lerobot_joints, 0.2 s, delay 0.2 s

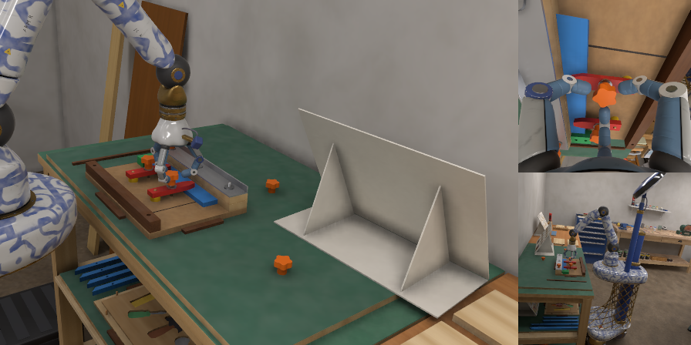R joints 3 19 -6 121 3 39 -168, 435 -52 78, 0 0 -100, -92 39 0, 43, tips 0 -29 132, 26 15 132, -26 15 132. Torso joints 530. Base. Camera -132 -1052 593, 59 71 -39, 79 -61 8
{"j1.pos": 2.7, "j2.pos": 19.2, "j3.pos": -6.0, "j4.pos": 121.5, "j5.pos": 3.4, "j6.pos": 39.3, "j7.pos": -168.0, "grip.pos": 30, "thumb_x.pos": 0.0, "thumb_y.pos": -29.3, "thumb_z.pos": 132.2, "index_x.pos": 25.6, "index_y.pos": 14.6, "index_z.pos": 132.5, "middle_x.pos": -25.6, "middle_y.pos": 14.7, "middle_z.pos": 132.4, "t1.pos": 530.4, "forward.pos": 0.0, "left.pos": 0.0, "turn_left.pos": 0.0}

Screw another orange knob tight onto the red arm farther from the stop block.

{"j1.pos": 2.7, "j2.pos": 19.1, "j3.pos": -6.0, "j4.pos": 121.7, "j5.pos": 3.4, "j6.pos": 39.3, "j7.pos": -168.0, "grip.pos": 28, "thumb_x.pos": 0.0, "thumb_y.pos": -26.3, "thumb_z.pos": 132.2, "index_x.pos": 23.6, "index_y.pos": 13.6, "index_z.pos": 132.5, "middle_x.pos": -23.6, "middle_y.pos": 13.7, "middle_z.pos": 132.4, "t1.pos": 530.4, "forward.pos": 0.0, "left.pos": 0.1, "turn_left.pos": 0.0}
